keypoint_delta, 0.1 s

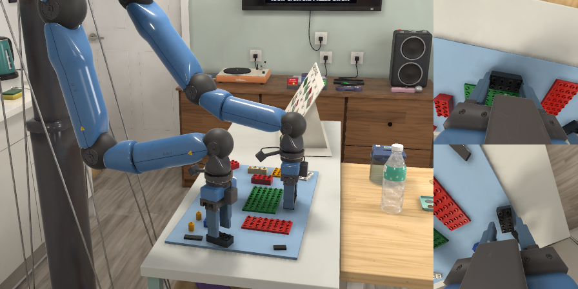R -4 650 1209, 0 100 0, -55 0 -83, 45. L 202 672 1414, 0 100 -1, -25 -1 -97, 63. Base. Camera 700, -1 33 94, 100 2 0

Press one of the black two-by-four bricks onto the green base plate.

R500500500 L495480506495499513506499487 B500500500
